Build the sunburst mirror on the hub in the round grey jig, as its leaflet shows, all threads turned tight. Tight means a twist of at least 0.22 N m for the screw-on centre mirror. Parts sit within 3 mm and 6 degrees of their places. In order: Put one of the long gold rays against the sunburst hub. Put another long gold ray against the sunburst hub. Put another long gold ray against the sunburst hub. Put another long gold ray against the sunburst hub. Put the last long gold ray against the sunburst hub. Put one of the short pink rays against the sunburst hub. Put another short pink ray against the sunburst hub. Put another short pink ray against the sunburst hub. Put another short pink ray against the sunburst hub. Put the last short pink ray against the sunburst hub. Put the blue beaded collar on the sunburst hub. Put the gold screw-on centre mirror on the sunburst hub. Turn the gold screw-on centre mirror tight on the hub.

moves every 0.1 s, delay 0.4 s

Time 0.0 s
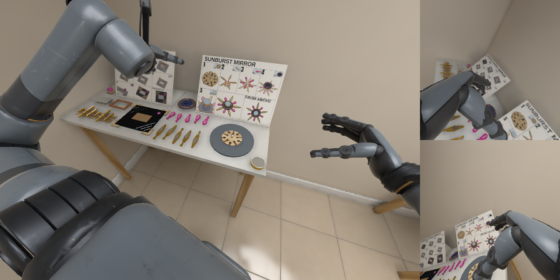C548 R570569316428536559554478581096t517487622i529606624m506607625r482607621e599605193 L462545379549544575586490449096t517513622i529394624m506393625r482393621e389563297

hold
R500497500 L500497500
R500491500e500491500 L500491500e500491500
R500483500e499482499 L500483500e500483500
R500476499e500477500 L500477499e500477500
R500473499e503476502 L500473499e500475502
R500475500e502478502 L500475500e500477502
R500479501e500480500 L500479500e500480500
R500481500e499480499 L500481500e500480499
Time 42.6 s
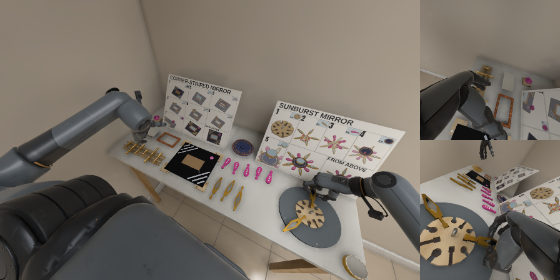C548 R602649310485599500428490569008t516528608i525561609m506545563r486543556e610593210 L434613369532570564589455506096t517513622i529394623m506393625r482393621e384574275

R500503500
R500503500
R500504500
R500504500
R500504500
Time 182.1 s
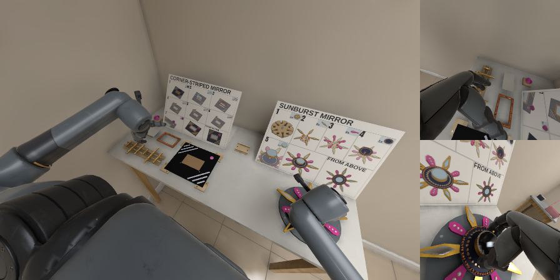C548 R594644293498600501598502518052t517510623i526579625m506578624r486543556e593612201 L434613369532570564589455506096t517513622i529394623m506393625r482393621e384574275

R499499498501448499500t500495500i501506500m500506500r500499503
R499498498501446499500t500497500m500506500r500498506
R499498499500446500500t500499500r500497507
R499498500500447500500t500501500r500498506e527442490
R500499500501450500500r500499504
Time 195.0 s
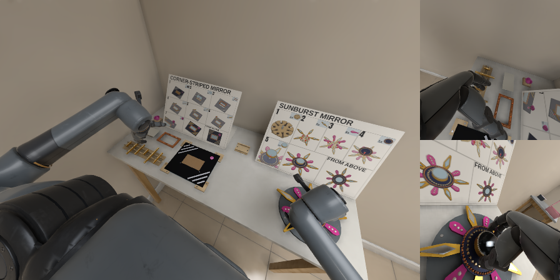C548 R593644293498600501598502518050t515511623i526579624m506578624r486542556e592612201 L434614369532570564589455506096t517513622i529394623m506393625r482393621e384574275

R500502503500498500500t500501500i500499500m500499500
R500502503500494500500t500499500i500501500m500501500
R500502503500486500500t500499500i500502500m500502500
R499501501500470499500t500499500i500503500m500502500
R499500500500455499500t500498500i500503500m500503500e528466464
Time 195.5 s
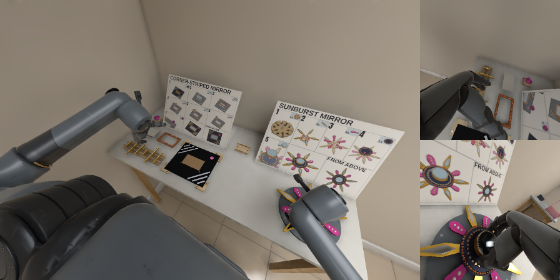C548 R594644293498600501598502519052t516510624i527580624m506578625r486542556e592612201 L434613369532570564589455506096t517513622i529394623m506393625r482393621e384574275

R499499499500448499500t500495500i501505500m500508500r500499503
R500498499500446499500t500496500r500499505
R499497499500446500500t501499500i500503500m500505500r500499505e527446477
R499498499501447500500m500501500r500499506
R500498500501451500500r500499505
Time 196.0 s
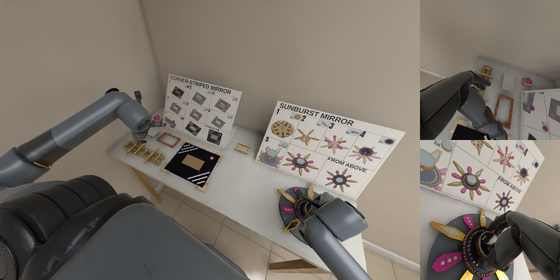C548 R593645293499600500569501572059t516507623i527584624m506583625r487542557e603599188 L434613369532570564589455506096t517513622i529394623m506393625r482393621e384574275

R501498500500456501500t500501500r500499504
R502498500500458501500
R502499500500460500500r500500501
R501499500500459500500
R500499500500456501500r500500501
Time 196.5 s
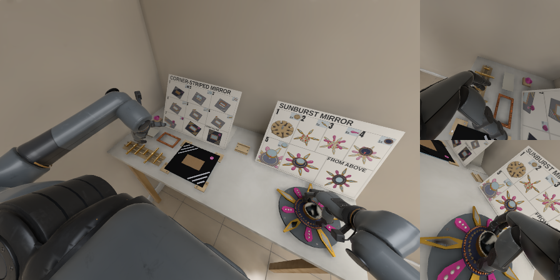C548 R593644292501600499489501599064t517506623i527586624m506587625r487540565e614577183 L434614369532570564589455506096t517513622i529394623m506393625r482393621e384574275

R499499501500454502500
R499499501499451501500
R499499501499447501500
R498499501499446501500
R498499500499446500500
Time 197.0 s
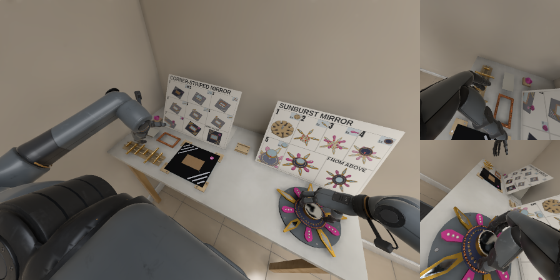C548 R593644292501600500417501556064t517506623i527586624m506587625r487540567e620568198 L434614369532570564589455506096t517513622i529394623m506393625r482393621e384574275

R499499500500446500500e493506546
R500500500499448500500
R500500500499457499500
R499500500499469499500
R500499500499482499500
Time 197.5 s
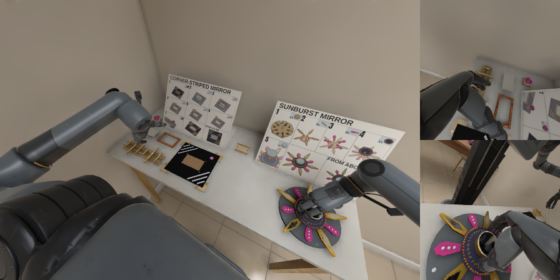C548 R593644292500600500405500470064t517506623i527586624m506587625r487540567e619575216 L434614369531571564589455506096t517513622i529394623m506393625r482393621e384574274

R500499500500492500500
R500500500
hold
hold
Rt500506500i499494500m500495500
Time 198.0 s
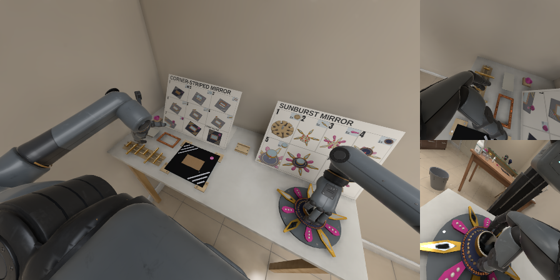C548 R593644293500600499438500422064t517506623i527586624m506587625r487540567e616576230 L434614369532570564589455506096t517513622i529394623m506393625r482393621e384574274

hold
Rm500495500
R500500500500501500500t500505500i500500501m500495500
R500500500500506500500t500499500m500495500
R500501500500514500500t500499500m500495500
R500501500500526500500t500504500i500497499m500498499r500500499
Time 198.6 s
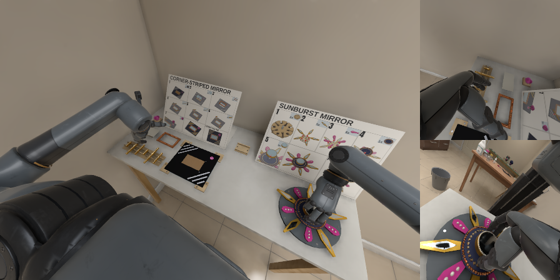C548 R593644293500600500439500421055t517511623i527582624m506583625r487540567e615576230 L434614369532570564589455506096t517513622i529394623m506393625r482393621e384574274

R500501499500539500500t501510500i500495499m500497499r500500497
R501502499500548500500t501515499i500493499m500495499
R500502499500551500500r500500497
R500502499500551500500t502514499i499493500m500493499r500500497
R500502499500552500500r500500497
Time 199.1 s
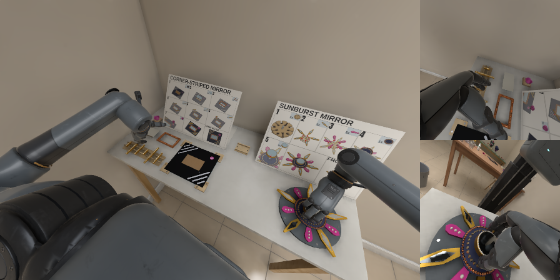C548 R593644293500600500418500442053t516511623i527581625m506579625r487540566e616576227 L434614369532570564589455506096t517513622i529394623m506393625r482393621e384574274

R499501499500552500500r500500497
R500502499500551500500r500500497
R500502499500550500500
R499502499501547500500r500501497
R498502499501544500500
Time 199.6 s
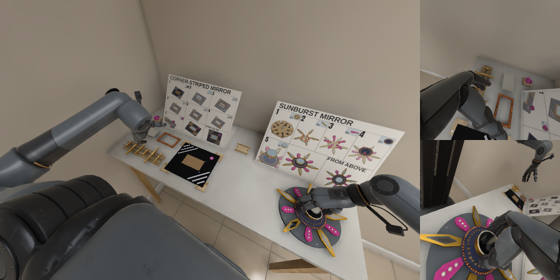C548 R593645293501600499406502534051t516512624i527580625m506579624r487540561e619574205 L434614369532570564589455506096t517513622i529394623m506393625r482393621e384574275

R498502499500544501500
R498502500500545501500r500501499
R498502500500547500500
R498502501500550499500
R499503501500552499500
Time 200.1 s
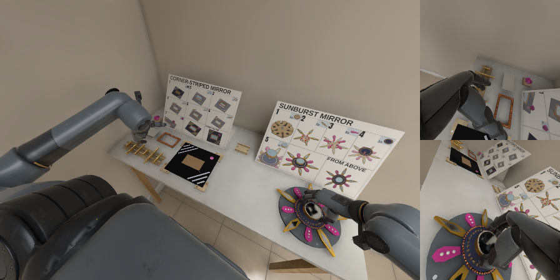C548 R593644293500600498476502597051t516512624i527580625m506579624r487541557e616572186 L434614369532570564589455506096t517513622i529394623m506393625r482393621e384574275

R499502501500552500500
R499502501500552500500t504515498r500501500
R500502502500551500500
R499502502499543499500
R499502501499533499500
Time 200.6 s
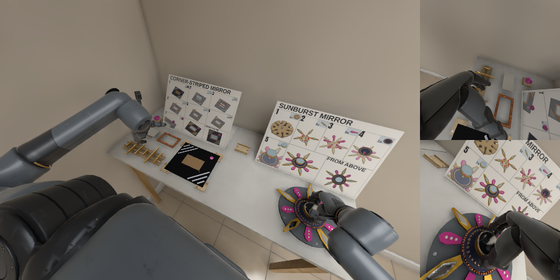C548 R593644293498600499563502577051t515512624i527580625m506578624r487542557e604597187 L434614369532570564589455506096t517513622i529394623m506393625r482393621e384574275

R499502501499520500500
hold
R500502501500502500500t506515499
hold
hold
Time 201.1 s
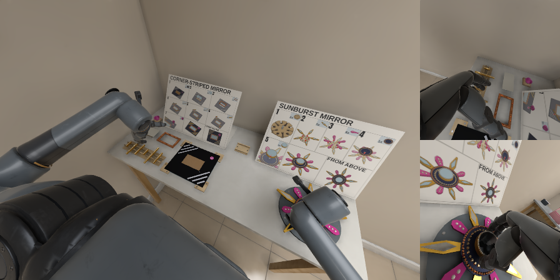C548 R593644293498600501598501519051t514512623i527579625m506579624r486543557e591613201 L434614369532570564589455506096t517513622i529394623m506393625r482393621e384574275

R500500501500500500500
hold
R500501501
hold
R500500500500500500500
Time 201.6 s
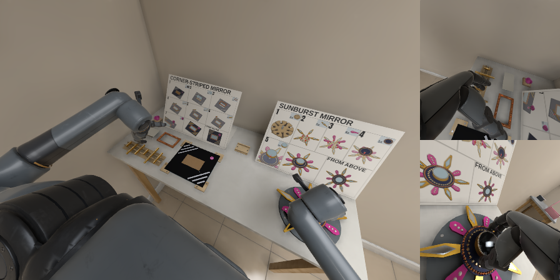C548 R593644293499600501598501518051t515512623i527579625m506578624r486543557e591613202 L434614369532570564589455506096t517513622i529394623m506393625r482393621e384574275

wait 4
R500500500500500500500
hold
hold
hold
R500501502t503509500i500496500m500497500
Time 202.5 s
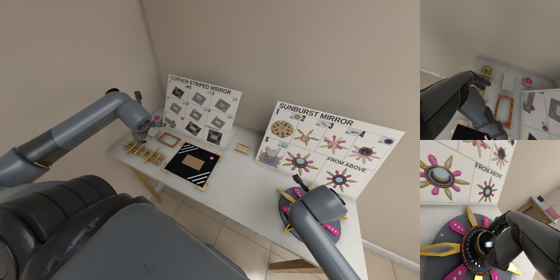C548 R593644292499600501598501519051t516512623i527580625m506578624r486543557e591613201 L434614369532570564589455506096t517513622i529394623m506393625r482393621e384574275

R500502503499500501500t500502500i500499500m500499500
R500502502499495501500t500499500i500501500m500501500
R500502502500487500500t501499500i500502500m500502500
R500501501500471500500t501498500i500503500m500502500
R500500500500456500500t500498500i500503500m500503500e528467464
R499499499501448500500t500495500i501505500m500507500r500499503
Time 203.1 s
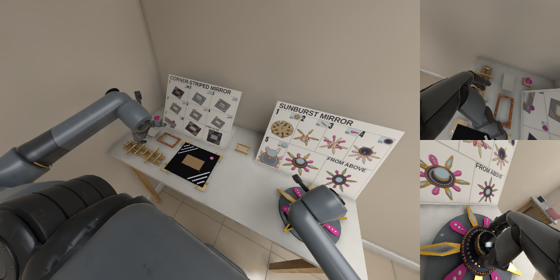C548 R593644293498600500598501520052t515511624i527580625m506579625r486543557e592613201 L434614369532570564589455506096t517513622i529394623m506393625r482393621e384574275

R499498498501447500500m500506500r500498506
R499498499501447500500t500498500r500498507e528447476
R499499500501447500500t500501500m500501500r500499506
R500499500501450501500r500500504
R501498500501453501500
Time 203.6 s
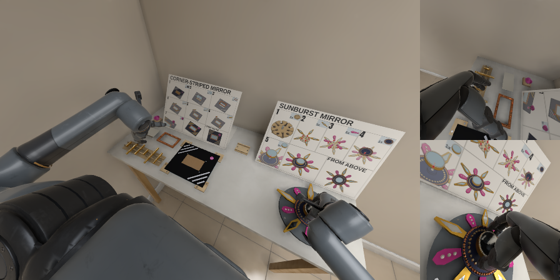C548 R593645293499600499569501572060t516507624i527584625m506583625r486542557e602601188 L434614369532570564589455506096t517513622i529394623m506393625r482393621e384574275

R502498500501457501500
R502498500500460500500r500500501
R501499500500460500500
R500499500500457501500
R499498500500454501500
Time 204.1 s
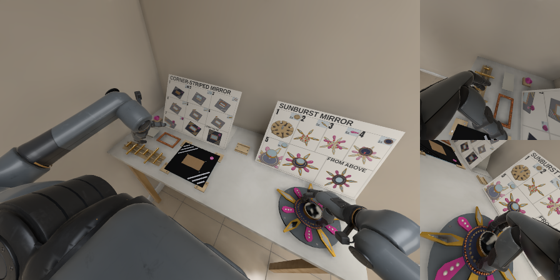C548 R592645293500600499480501598064t516506624i527587625m506587625r487541566e615573185 L434614369532570564589455506096t517513622i529394623m506393625r482393621e384574275

R499498501500451501500
R499499501499448501500
R499499501499447501500
R499500500499446500500
R499500500499446500500
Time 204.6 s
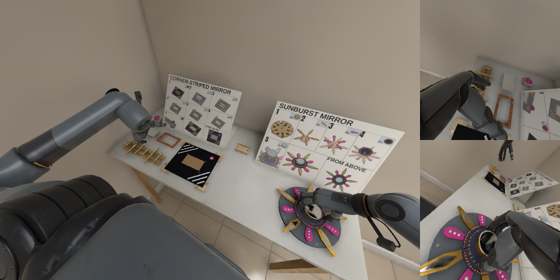C548 R593645292501600500412501547064t516506624i527587625m506587625r487541567e620570202 L434614369531570564589455506096t517513622i529394623m506393625r482393621e384574275

R499499500499448500500
R499499501499457500500
R500500501500470499500e496496521
R500500500500483499500
R500499499499492500500
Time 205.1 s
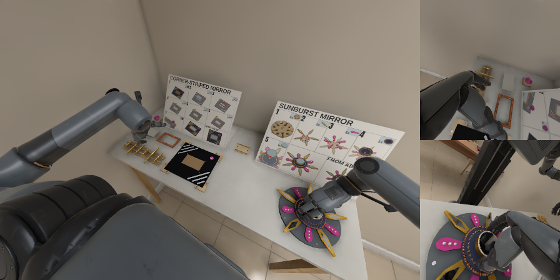C548 R593645292499600500408499461064t516506624i527587625m506587625r487541567e618576220 L434614369531571564589455506096t517513622i529394623m506393625r482393621e384574274

R500499499499497500500
hold
hold
R500500500t500505500i500496500m500495500
hold
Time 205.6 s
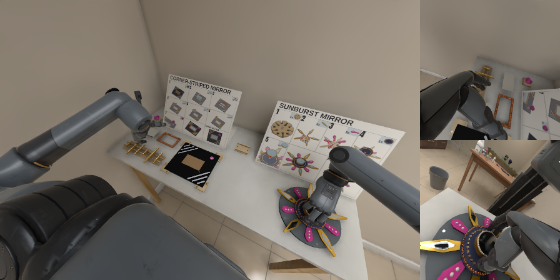C548 R593644293499600499438499421064t516506624i527587625m506587625r487541567e615575231 L434614369532570564589455506096t517513622i529394623m506393625r482393621e384574275

Rt500505500m500495500
R500500500500502500500t500504500i500496500m500495500
R500500500500507500500t500499500i500496500m500495500
R500500500500513500500i500496500m500495500
R500500499500525500500t501502500i500500499m500499500
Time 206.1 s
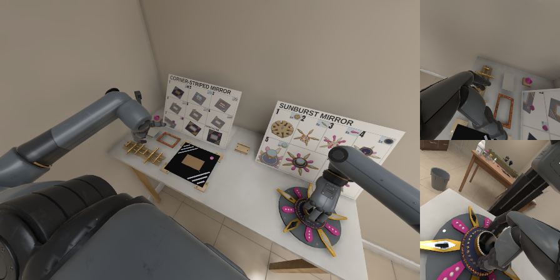C548 R593644293499600499438499421057t516510624i527583625m506583625r487541567e615575231 L434614369532570564589455506096t517513622i529394623m506393625r482393621e384574275

R500501500500539500500t501508500i500498500m500497499r500500499
R501502500500548500500t501514499i500496499m500496498r500500497
R501502499500551500500t502515499i500494500m500494499
R500501498500552500500t503514499i499492499m500493499r500500497
R500501498500552500500t506513499r500500497
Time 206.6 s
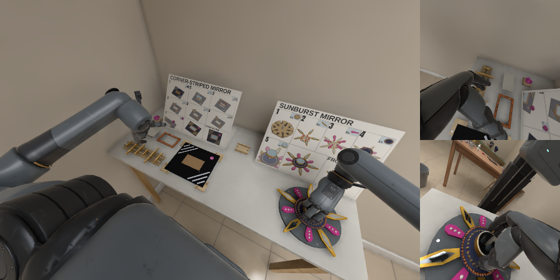C548 R593644293500600499413499450054t516510624i527581625m506579625r487541566e617576224 L434614369532570564589455506096t517513622i529394623m506393625r482393621e384574274

R499501498500548500500t510513499i499492499
R498501496500535500500t513513499r500500497
R499499498500491500500 B500500500
Rt512515499r500500497
Rt507513499
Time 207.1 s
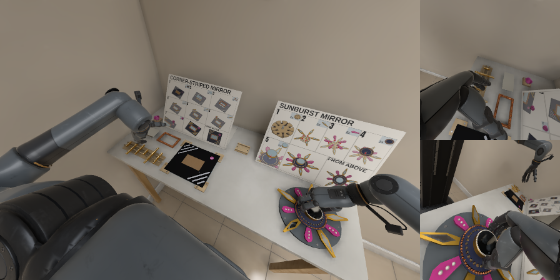C548 R593645293501600499408501540047t508514623i527579624m506576624r487541562e619573202 L434614368532571563589455506096t517513622i529394623m506393625r482393621e384574274

hold
Rt501514499r500501498
hold
R499500499500501500500t502516498i499491499r500501499
R499500499500506500500t502517498i499490500m500494499r500501499
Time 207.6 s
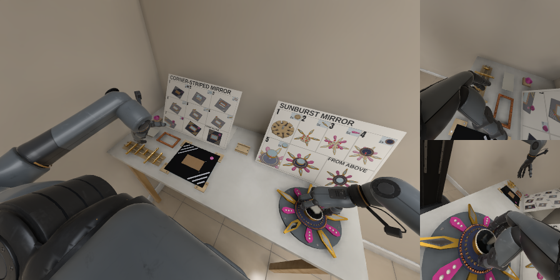C548 R593645293501600499405501533049t519512624i527581624m506576624r487541558e619574203 L434614368531571563589455506096t517513622i529394623m506393625r482393621e384574274

R500500498500511500500i499490499
R500499498500514500500t503518498
R500499499500515500500
R500500499500515500500t506518498m500493498
R500500499500514500500
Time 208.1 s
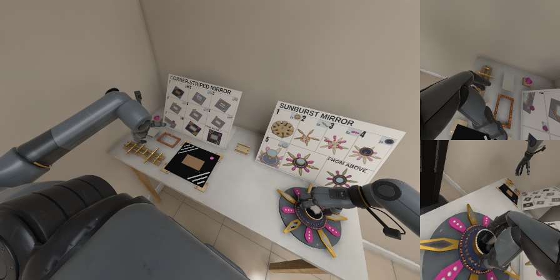C548 R593645294501600499408501539049t516513624i527580625m506576625r486542556e619573203 L434614369532571564589455506096t517513622i529394623m506393625r482393621e384574274

R500500499500509500500
hold
Rt509518498
R499499500
hold
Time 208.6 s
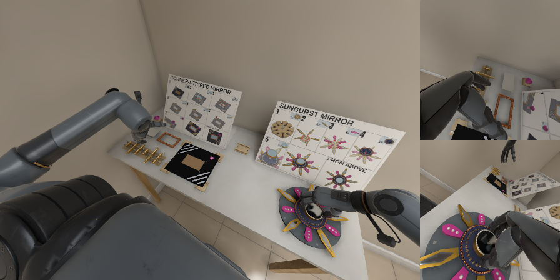C548 R594645294501600499420501560049t513513623i527580625m506576625r486543556e619571197 L434614369532570564589455506096t517513622i529394623m506393625r482393621e384574275

hold
Rt504509499i499495499m500497499
Rt499500500i500499500m500500501
Rt500499500i500501500m500501500
R500496499t500499500i500502500m500502500
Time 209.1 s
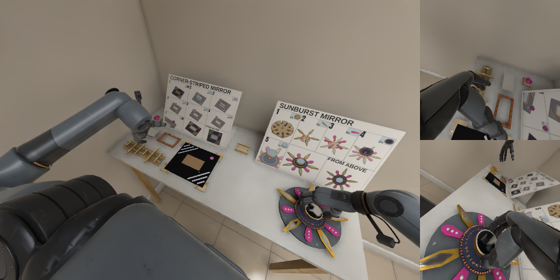C548 R594645294501600499420501561050t514512623i527580624m506577624r486543556e619571197 L434614369531571564589455506096t517513622i529394623m506393625r482393621e384574274

R500489499t501499500i500503500m500502499
R500480499501500500500t501498500i500503500m500503500
R505471497503499497500t502492500i501508500m500510500r500499504
R511466493504497494500t502491500i501510500m500513500r500499505
R519467487507494491500t502493500i501507500r500499505e499468479
R526471483510491487500r500499506e496461474 Le500498501
R529473481512490485500t501499500r500499505
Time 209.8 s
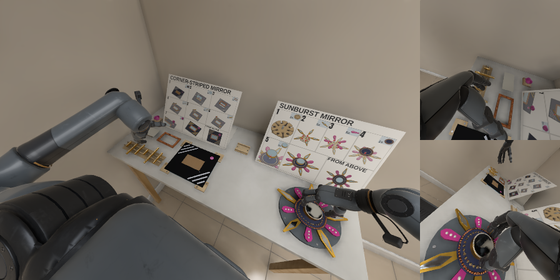C548 R594638293501600500421501561056t514509623i527584625m506580625r486542556e619569196 L434614369532570564589455506096t517513622i529394623m506393625r482393621e384574274

R528474481511490484500r500499504
R529473482510491483500r500500502
R529474483509491483500
R526477484508492485500r500500501
R522481486507494487500
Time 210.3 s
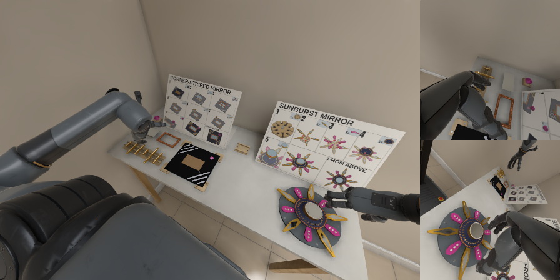C548 R609620285525594522413511549074t516501623i528592625m506592624r487540565e616545181 L434614369531570564589455506096t517513622i529394623m506393625r482393621e384574275

R517486490505495490500
R511491493503497493500
R507495496
R503498498500499499500
hold
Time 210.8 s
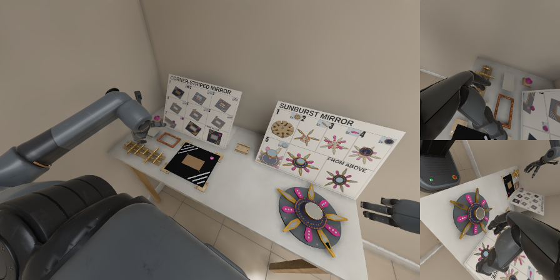C548 R622609278543582538413527541074t516501623i528592625m506592624r487540567e607525174 L434614369532570564589455506096t517513622i529394623m506393625r482393621e384574275

hold
hold
hold
hold
hold
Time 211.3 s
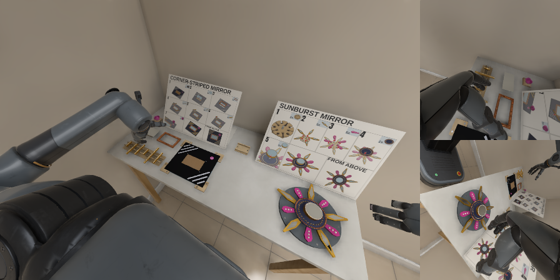C548 R624607277546579541413531539074t516501623i528592625m506592624r487540567e604521173 L434614369532570564589455506096t517513622i529394623m506393625r482393621e384574275

hold
hold
hold
hold
hold
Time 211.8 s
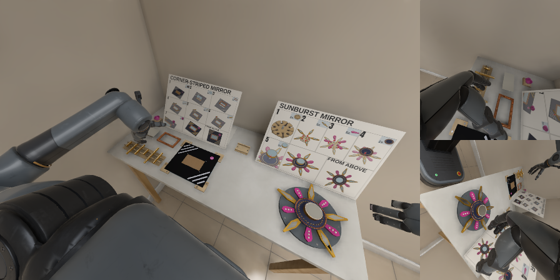C548 R624607277546579541413531539074t516501623i528592625m506592624r487540567e604521173 L434614369532570564589455506096t517513622i529394623m506393625r482393621e384574275

hold
hold
hold
hold
hold
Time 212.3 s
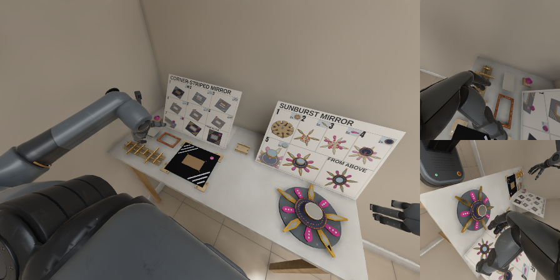C548 R624607277546579541413531539074t516501623i528592625m506592624r487540567e604521173 L434614369532570564589455506096t517513622i529394623m506393625r482393621e384574275

done
